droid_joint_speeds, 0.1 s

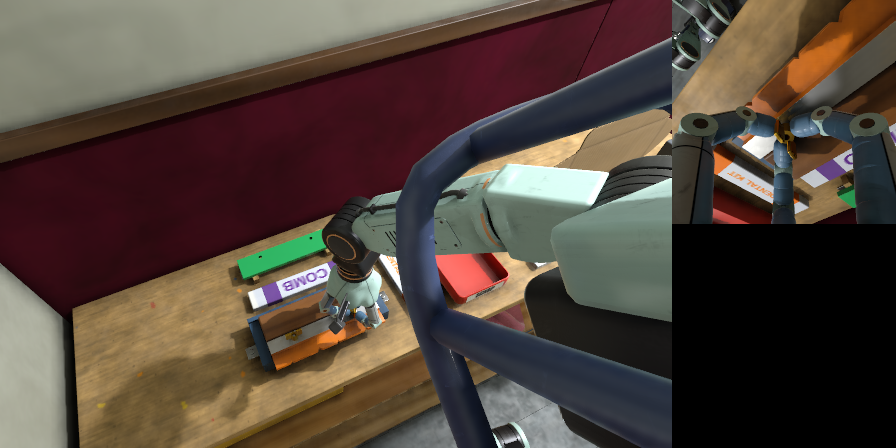R joints -34 13 108 -8 50 16, 357 245 54, 0 0 -100, 92 38 0, 13, tips 0 -15 133, 13 7 133, -13 7 133. Torso joints 164. Base. Camera 2 374 783, 61 -18 -77, -31 -95 -3

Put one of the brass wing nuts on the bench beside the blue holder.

[0.00, 0.00, 0.00, 0.00, 0.00, 0.00, 1.00, 0.000, 0.018, -0.010, -0.030, -0.014, -0.015, 0.025, -0.012, -0.015, 0.000, 0.000, 0.000, 0.00]
